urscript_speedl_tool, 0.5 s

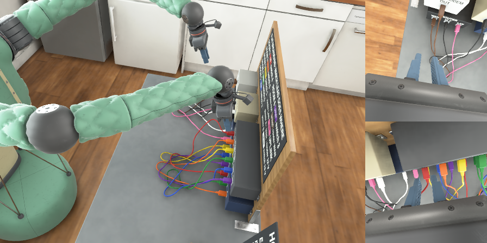R 227 733 693, 31 95 -5, -16 0 -99, 22. L 161 689 1050, 39 92 -6, -16 0 -99, 22. Camera 902, 6 72 69, 100 -8 0

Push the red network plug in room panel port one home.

speedl(in_tool([-0.125, 0.057, -0.159, 0.01, 0.18, 0.00]), a=5) # right
rq_move(204) # right
speedl(in_tool([0.000, 0.000, -0.001, 0.00, 0.00, 0.00]), a=5) # left
rq_move(204) # left
